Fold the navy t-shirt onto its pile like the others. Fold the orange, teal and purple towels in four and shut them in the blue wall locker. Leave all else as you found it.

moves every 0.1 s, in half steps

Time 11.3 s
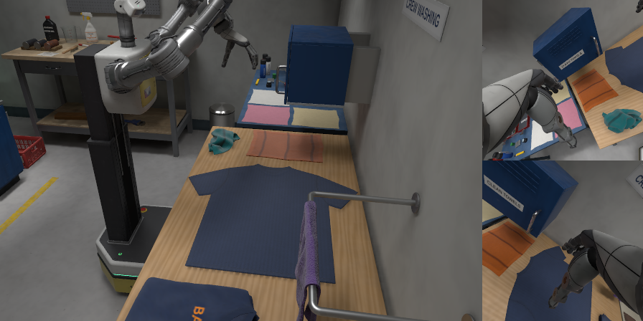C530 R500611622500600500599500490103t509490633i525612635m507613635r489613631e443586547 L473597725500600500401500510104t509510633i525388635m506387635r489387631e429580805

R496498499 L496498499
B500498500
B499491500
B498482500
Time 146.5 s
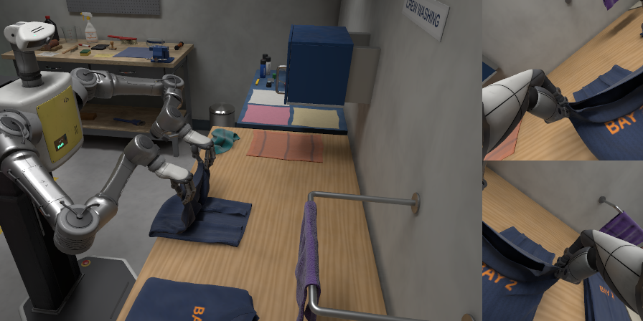C530 R455696513517599496596483478000t516538635i525552635m509555637r489552632e393667437 L468696565517598495404517522000t516461635i525448635m509446636r489449631e421650662

R483498504t505539482e500496498 L481498501t505462482 B508500500
R483498502t505539482 L483498502t505462482 B508499500
R485500500t505539482 L487498501t505462482 B507499500
R487500501t505539482 L487498501t505462482 B506500500
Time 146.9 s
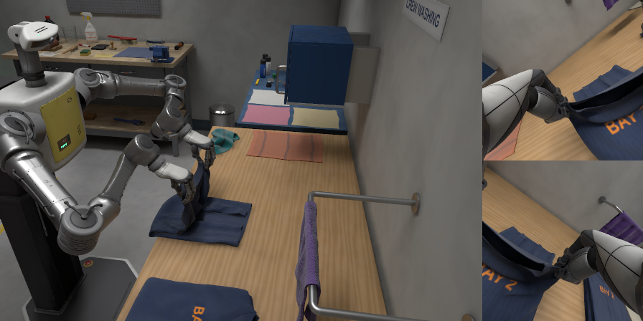C530 R455696512517599496596483478000t516538635i525552635m509555637r489552632e396667436 L468696565517598495404517522000t516461635i525448635m509446636r489449631e424651662

R487498503t505539482 L487498501t505462482 B505500500
R489498503t505539482 L489498503t505462482 B504500500
R491498502t505539482 L489498501t505462482e502494499 B503500501
R492498500t505539482 L492498500t505462482 B503500500
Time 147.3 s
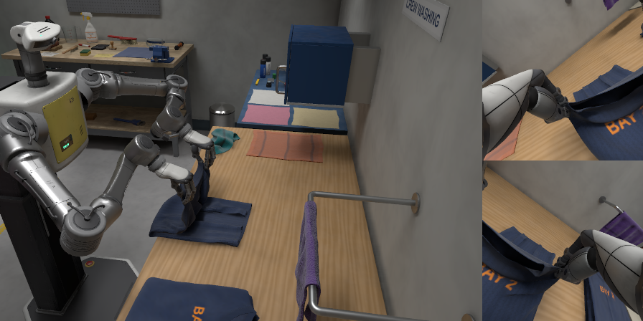C530 R455696513517599496596483478000t516538635i525552635m509555637r489552632e398668436 L468696565517598495404517522000t516461635i525448635m509446636r489449631e425650662

Rt505539482 L494498500t505462482
R496498501t505539482 Lt505462482 B501500500
Rt505539482 Lt505462482
Rt505539482 Lt505462482
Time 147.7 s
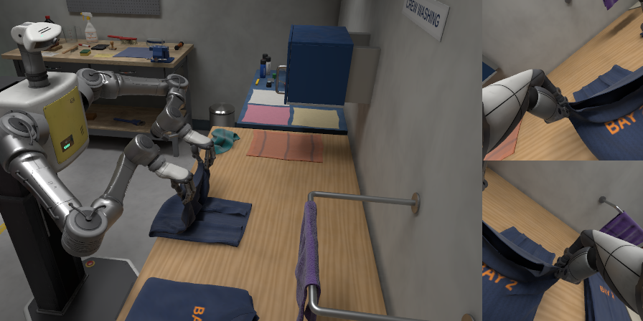C530 R455696513516599496596483478000t516538635i525552635m509555637r489552632e399668436 L468696565517598495404517522000t516461635i525448635m509446636r489449631e426650662

Rt505539482 Lt505462482
Rt505539482 Lt505462482
Rt505539482 Lt505462482
Rt505539482 Lt505462482
Rt505539482 Lt505462482
Rt505539482 Lt505462482
Rt505539482 Lt505462482
Rt505539482 Lt505462482
Rt505539482 Lt505462482
R502498499501500502500t505539482 L502498499501500502500t505462482
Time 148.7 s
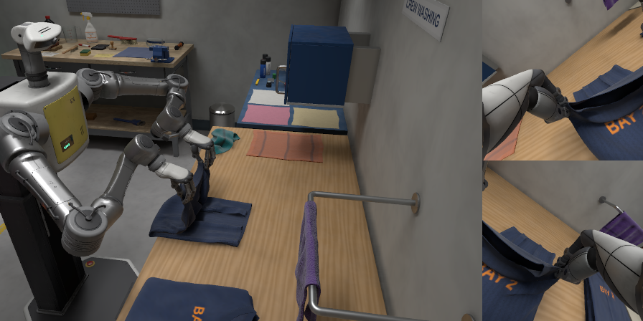C530 R455696513516599496596483478000t516538635i525552635m509555637r489552632e399668437 L468696565516599496404517522000t516461635i525448635m509446636r489449631e426650662

R511500497501500504500t505539482 L511500497501500504500t505462482
R523502489501500511500t505539482 L523504491501500511500t505462482
R534506486504500517500t505539482 L534508488504500517500t505462482
R545510485505500520500t505539482 L545510486507500520500t505462482
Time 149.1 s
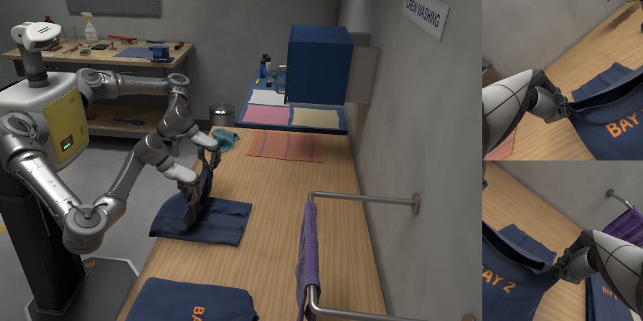C530 R461698511506600498597493478000t516538635i525552635m509555637r489552632e399666436 L474697564507600498403507522000t516461635i525448635m509446636r489449631e428648659

R550514482505502522500t505539482 L549514485507500522500t505462482
R550516482506502524500t505539482 L549516485506500524500t505462482
R548518483506500524500t505539482e518480511 L547518485506502526500t505462482e526482455
R545520485506500524500t505539482 L545520486506502524500t505462482e524486452
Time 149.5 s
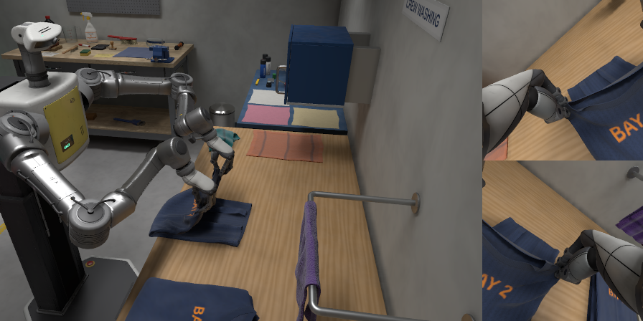C530 R472702507488599502597513477000t516538635i525552635m509555637r489552632e402663438 L484702561487599503404487523000t516461635i525448635m509446636r489449631e434644651

R545520486507500522500t505539482 L544522488505500522500t505462482e523490450
R540524487507500522500t505539482 L542526490505498522500t505462482
R540526489505500522500t505539482 L540528489505500522500t505462482
R537532491505502520500t505539482 L538532489505500522500t505462482
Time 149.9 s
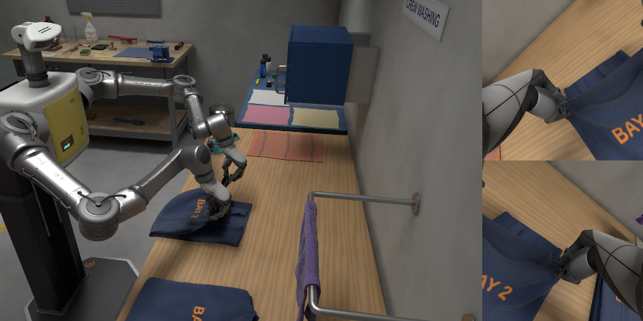C530 R480708505470595507593531478000t516538635i525552635m509555637r489552632e407661443 L493708558470595507407469522000t516461635i525448635m509446636r489449631e438643640

R537536491505500520500t505539482 L537534491505500520500t505462482
R535540490503500519500t505539482 L535540492505500520500t505462482
R533542492503500519500t505539482 L533542492505500520500t505462482
R529540493504500517500t505539482 L529540493506500518500t505462482
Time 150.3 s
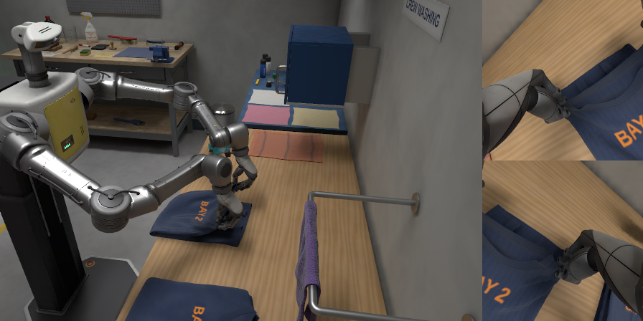C530 R487717503455589510586546479000t516538635i525552635m509555637r489552632e412661451 L500717557455589511414454521000t516461635i525448635m509446636r489449631e441646625

R522536495504500516500t505539482 L522536495504500516500t505462482
R513526497503500511500t505539482 L513526497504500509500t505462482
R506516500500500506500t505539482 L506514500501500504500t505462482
R502504500500500502500t505539482 L500504500t505462482
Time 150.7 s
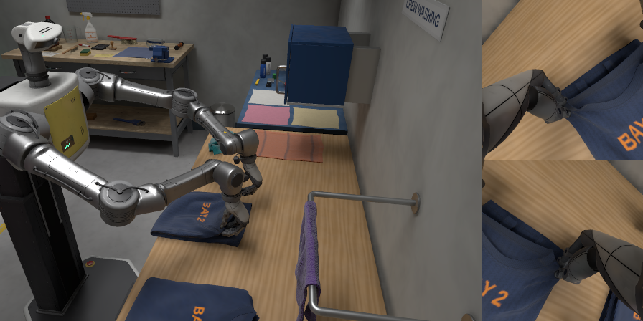C530 R490722503448585512582553481000t516538635i525552635m509555637r489552632e415661459 L503722556448585512418447520000t516461635i525448635m509446636r489449631e442649614

Rt505539482 L498500501t505462482
Rt505539482 Lt505462482
R498498500t505539482 Lt505462482
Rt505539482 Lt505462482
Rt505539482 Lt505462482
Rt505539482 Lt505462482
R500498500t505539482 Lt505462482
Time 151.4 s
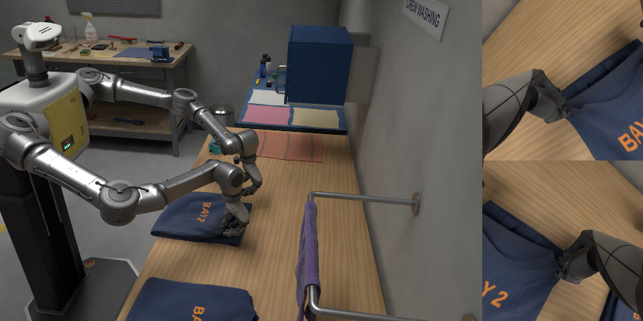C530 R491722503449585512583553480000t516538635i525552635m509555637r489552632e416661459 L503722556449585512417447520000t516461635i525448635m509446636r489449631e442649614

Rt505539482 Lt505462482
Rt505539482 Lt505462482
Rt505539482 Lt505462482
Rt505539482 Lt505462482
Rt505539482 Lt505462482
Rt505539482 Lt505462482
Rt505539482 Lt505462482
Rt505539482 Lt505462482
Rt505539482 Lt505462482
Rt505539482 Lt505462482
Rt505539482 Lt505462482
Rt505539482 Lt505462482
Rt505539482 Lt505462482
Rt505539482 Lt505462482
Rt505539482 Lt505462482
Rt505539482 Lt505462482
Rt505539482 Lt505462482
Rt505539482 Lt505462482
Rt505539482 Lt505462482
Rt505539482 Lt505462482
Rt505539482 Lt505462482
Rt505539482 Lt505462482
Rt505539482 Lt505462482
Rt505539482 Lt505462482
Rt505539482 Lt505462482
Rt505539482 Lt505462482
Rt505539482 Lt505462482
Rt505539482 Lt505462482
Rt505539482 Lt505462482
Rt505539482 Lt505462482
Rt505539482 Lt505462482
Rt505539482 Lt505462482
Rt505539482 Lt505462482
Rt505539482 Lt505462482
Rt505539482 Lt505462482
Rt505539482 Lt505462482
Rt505539482 Lt505462482
Rt505539482 Lt505462482
Rt505539482 Lt505462482
Rt505539482 Lt505462482
Rt505539482 Lt505462482
Rt505539482 Lt505462482
Rt505539482 Lt505462482
Rt505539482 Lt505462482
Rt505539482 Lt505462482
Rt505539482 Lt505462482
Rt505539482 Lt505462482
Rt505539482 Lt505462482
Rt505539482 Lt505462482
Rt505539482 Lt505462482
Rt505539482 Lt505462482
Rt505539482 Lt505462482
Rt505539482 Lt505462482
Rt505539482 Lt505462482
Rt505539482 Lt505462482
Rt505539482 Lt505462482
Rt505539482 Lt505462482
Rt505539482 Lt505462482
R498498501t505539482 L498498501t505462482
R501500502501500502500t505539482 L504502501501500502500t505462482
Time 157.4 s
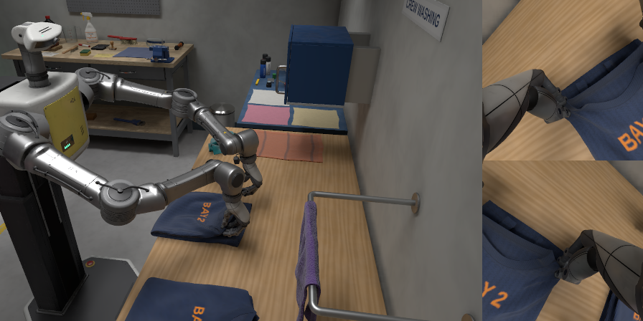C530 R491722503448585512583553480000t516538635i525552635m509555637r489552632e416661459 L503722556449585512417447520000t516461635i525448635m509446636r489449631e442649614

R506504501501500504500t505539482 L510506500t505462482
R512510501500500506500t505539482 L516508500t505462482
R516512502502500509500t505539482 L522510501501500502500t505462482
R516512502502500509500t505539482 L524510502t505462482
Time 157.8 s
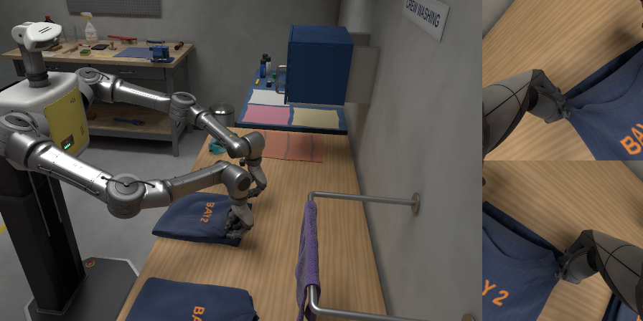C530 R494725503444581514579558481000t516538635i525552635m509555637r489552632e419660466 L508725556446583513419445519000t516461635i525448635m509446636r489449631e441650605

R514510501502500507500t505539482 L521512499501500502500t505462482
R510508502500500506500t505539482 L512510501t505462482
R506504501t505539482 L501502502t505462482e478496389
R500500500500500502500t505539482 Lt505462482e483494421
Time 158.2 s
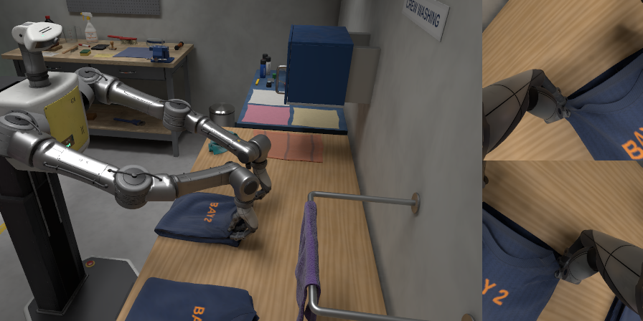C530 R497727503440579514577562482000t516538635i525552635m509555637r489552632e422659475 L512727556445582513420443519000t516461635i525448635m509446636r489449631e438650585

R496498499t505539482 Lt505462482
Rt505539482 Lt505462482
Rt505539482 L490496506t505462482
Rt505539482 Lt505462482
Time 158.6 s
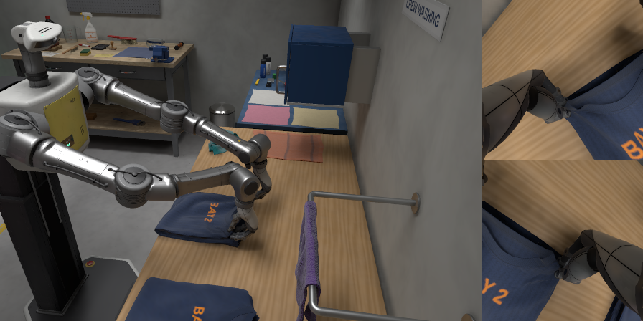C530 R497727503440579514577562482000t516538635i525552635m509555637r489552632e422658475 L512727556446583513419444519000t516461635i525448635m509446636r489449631e436649580

Rt505539482 Lt505462482
Rt505539482 Lt505462482
Rt505539482 Lt505462482
Rt505539482 Lt505462482
R494498500t505539482 Lt505462482
Rt505539482 Lt505462482
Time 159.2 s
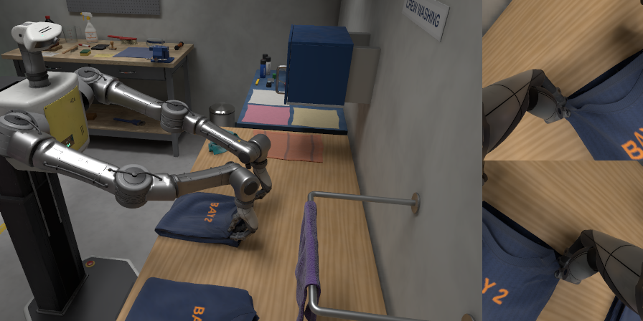C530 R497727503440579514577562482000t516538635i525552635m509555637r489552632e422658475 L512727556446583513419444519000t516461635i525448635m509446636r489449631e437649581

R494496500t505539482 Lt505462482
Rt505539482 Lt505462482
Rt505539482 Lt505462482
Rt505539482 Lt505462482
Rt505539482 Lt505462482
Rt505539482 Lt505462482
Rt505539482 Lt505462482
Rt505539482 Lt505462482
Rt505539482 Lt505462482
Rt505539482 Lt505462482
Rt505539482 Lt505462482
Rt505539482 Lt505462482
Rt505539482 Lt505462482
R494500500t505539482 L487498503t505462482
R492504500t505539482 L483502502500500502500t505462482e510504542
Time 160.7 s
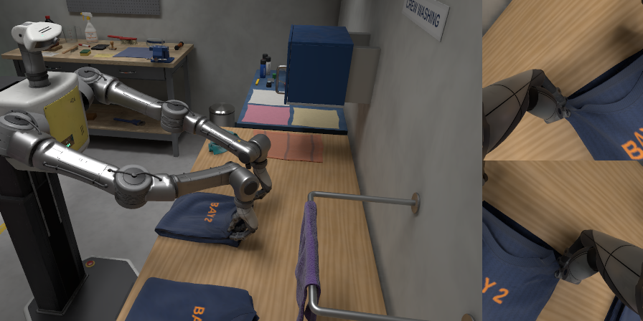C530 R496727503440579514577562482000t516538635i525552635m509555637r489552632e422659475 L512727556446583513419444519000t516461635i525448635m509446636r489449631e437649581

R490506498501500502500t505539482 L477504502t505462482e518506558
R492506498501500504500t505539482 L475506508501500504500t505462482e507504539
R492506500t505539482 L476504504t505462482e501504511
R488508499501500502500t505539482 L477506500500500502500t505462482e500512502
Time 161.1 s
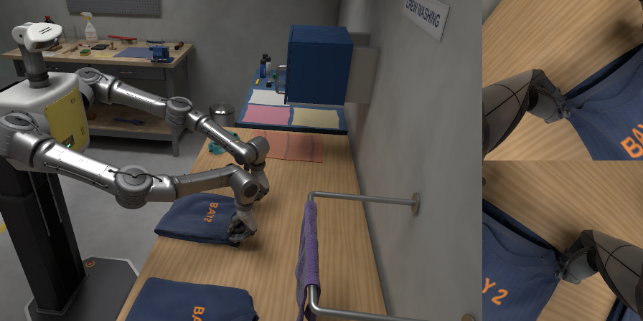C530 R496729503438577515575563482000t516538635i525552635m509555637r489552632e422660475 L509729556444581514421442519000t516461635i525448635m509446636r489449631e439650591

R490504498501500502500t505539482 L483500502500500502500t505462482e497506495
Rt505539482 Lt505462482
Rt505539482 L491496502t505462482
Rt505539482 Lt505462482
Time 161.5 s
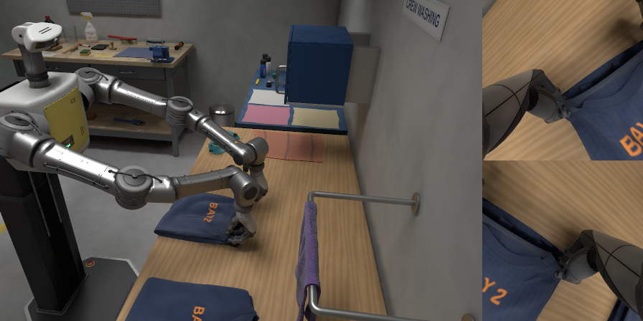C530 R495730502437577515575564483000t516538635i525552635m509555637r489552632e422660476 L508730555443581514421441519000t516461635i525448635m509446636r489449631e440650593

Rt505539482 Lt505462482
Rt505539482 Lt505462482
Rt505539482 Lt505462482
Rt505539482 Lt505462482
Rt505538482i494482491m496486493 Lt505463482i495519490
R494496500t503527488i497491495m497493495r499506501 L491494504t503474489i498509496m497505496r500494501
R494494500499500498500t500505497i500509501m499509498r500515501 L489492503500500498500t500496497i500491500m498490499r500485501
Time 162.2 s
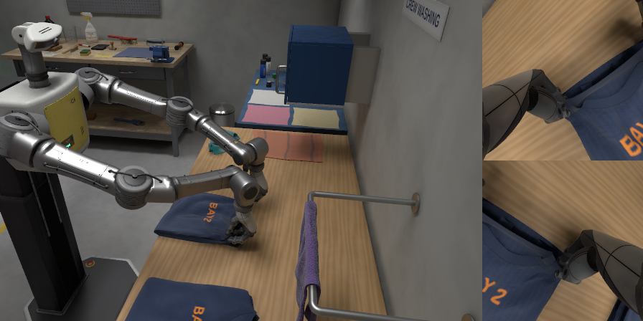C530 R495730502438577515575564483000t517539635i526553635m506555637r489553632e421660476 L508730555443581514421441519000t517461635i525447635m509445636r489447632e440650593

R494492500t498488500i500520501m501517500r500523500 L489492503t498513499i501479500m499483499r500474502
R492492500499500498500t497484500i500520501m500521500r500519500 L489492503499500498500t497517500i500480500m499485499r500481500
R494492500t497484500i499518499m499515499r500511499 L489492501499500498500t497517501i499482500m499486500r500490499
R494492500500500498500t499494500i499507499m499506499 L493492504499500498500t499506500i499493500m499493500r500498498
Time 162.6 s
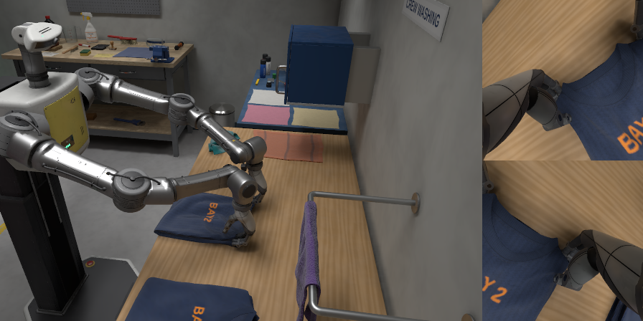C530 R494729502439578514576563482033t515526634i525574636m507576636r489576632e421660473 L507729556444582514420443519032t514474634i525425636m507427635r489424632e441649599

R493492502501500496500 L493492502499500498500i499499500
R494494500m500499500 L493492502499500498500t500499500i500501500
R497494497499500498500 L495494503499500496500
R501496496499500496500 L499496504
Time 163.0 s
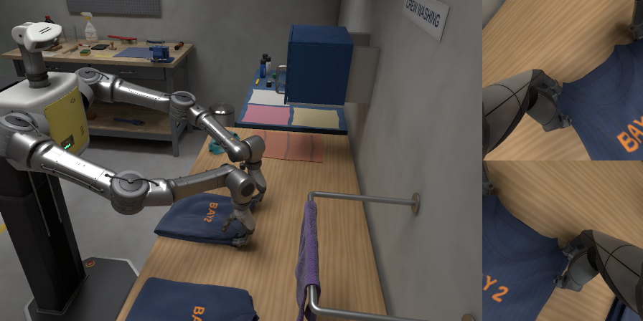C530 R494728502440579514577561482035t514525634i525577635m506577635r489577631e420661470 L507728556446583513419445519035t514475634i525424635m506424635r489424631e442648603

R505494495498500491500 L507494506499500496500
R508492492497500487500 L511490505498500491500
R511486488496500484500 L515484508497500489500
R511482488496500483500 L514482510497500489500
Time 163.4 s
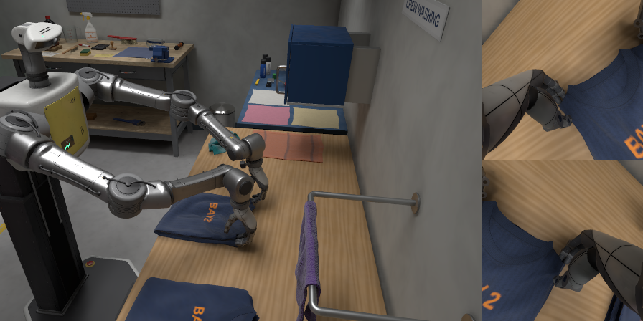C530 R497727500447584512582554481035t514525634i525576635m506577635r489577631e419661466 L510727557451586512416449520035t514475634i525424635m506424635r489424631e442647605

R511478490497500481500e494494476 L514478510497500487500
R511476490495500480500 L513476507496500484500
R508470492495500478500 L511472507495500480500
R506466493496500476500 L509468506495500478500
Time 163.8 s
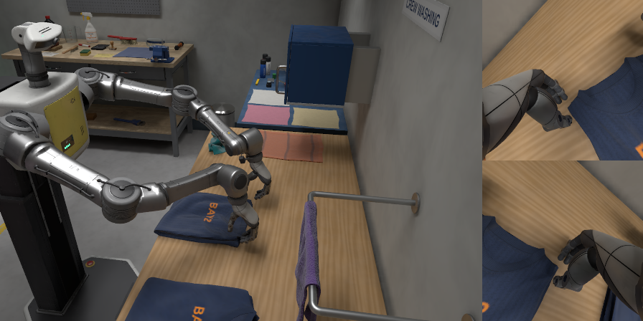C530 R500722498461592509589540479035t514525634i525576635m506577635r489577631e416660459 L514722558461592510411460521035t514475634i525424635m506424635r489424631e442645614

R506460493496500476500 L506458508493498478500
R506456493495502478500 L505454505493500478500
R503454495495502480500 L503454505495500480500
R501458496496500483500 L501458502496500483500e497482528
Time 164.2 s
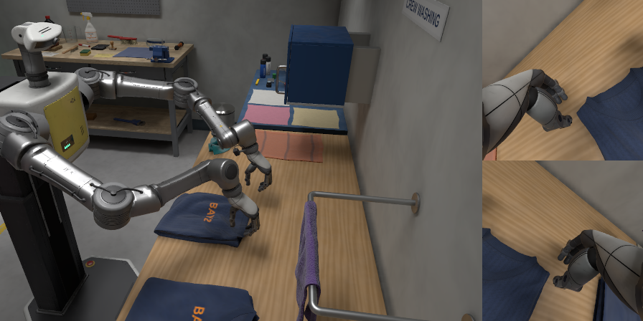C530 R503713497477597505594524477035t514525634i525576635m506577635r489577631e413659452 L517713559477597506406476523035t514475634i525424635m506424635r489424631e442641625

R500468498497500487500 L500468502497500487500e500486515
R500480498498500493500 L500480502498500493500e498494508
R498490500
L498498501
